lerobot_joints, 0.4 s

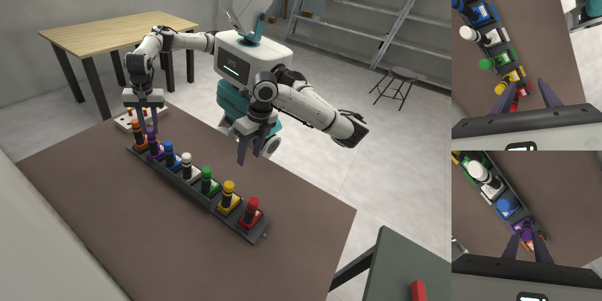R joints 103 -1 -95 52 -76 94 -6, 548 14 181, 0 1 -100, 86 -52 0, 33. L joints 99 75 -73 115 -76 112 -48, 360 360 222, 0 1 -100, -100 3 0, 60. Torso joints 299. Base. Camera 779 674 747, -50 -51 -70, -77 63 9
{"right_j1.pos": 103.3, "right_j2.pos": -1.2, "right_j3.pos": -94.8, "right_j4.pos": 51.7, "right_j5.pos": -76.3, "right_j6.pos": 93.9, "right_j7.pos": -5.9, "right_grip.pos": 25, "left_j1.pos": 98.8, "left_j2.pos": 74.8, "left_j3.pos": -72.8, "left_j4.pos": 115.5, "left_j5.pos": -76.2, "left_j6.pos": 112.3, "left_j7.pos": -47.8, "left_grip.pos": 47, "t1.pos": 298.6, "forward.pos": 0.0, "left.pos": 0.0, "turn_left.pos": 0.0}

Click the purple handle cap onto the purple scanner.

{"right_j1.pos": 100.9, "right_j2.pos": -1.0, "right_j3.pos": -95.8, "right_j4.pos": 52.5, "right_j5.pos": -77.4, "right_j6.pos": 91.7, "right_j7.pos": -5.6, "right_grip.pos": 0, "left_j1.pos": 98.7, "left_j2.pos": 74.6, "left_j3.pos": -73.0, "left_j4.pos": 115.1, "left_j5.pos": -76.4, "left_j6.pos": 112.3, "left_j7.pos": -48.0, "left_grip.pos": 47, "t1.pos": 298.5, "forward.pos": -0.1, "left.pos": 0.0, "turn_left.pos": 0.0}
